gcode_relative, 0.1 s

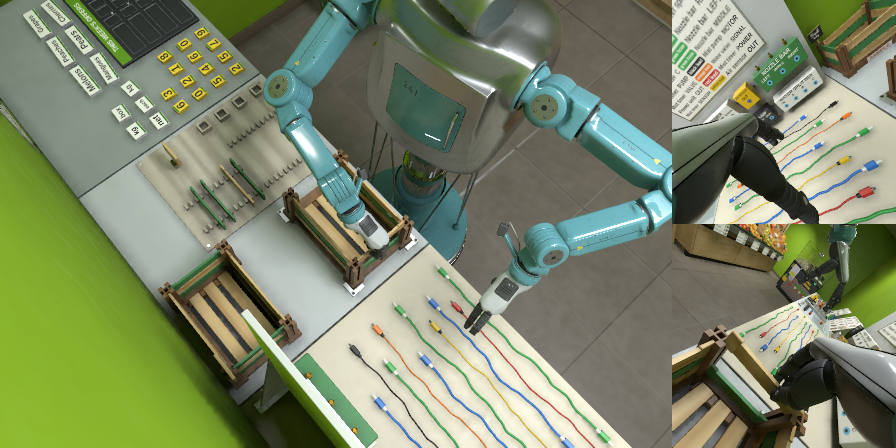R 431 100 141, 3 5 -100, 8 100 5, 1, tips 15 39 125, 23 56 125, 5 54 125. L 407 389 219, 0 0 -100, -100 0 0, 96, tips 15 12 123, 21 -106 124, 4 -106 125. Base. Camera 868 335 1476, -30 -24 -92, -64 77 0

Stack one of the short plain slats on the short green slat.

T1 G91 G1 X0.1 Y0.8 Z-2.1 A-0.7 B-2.1 C0.0 S0.0
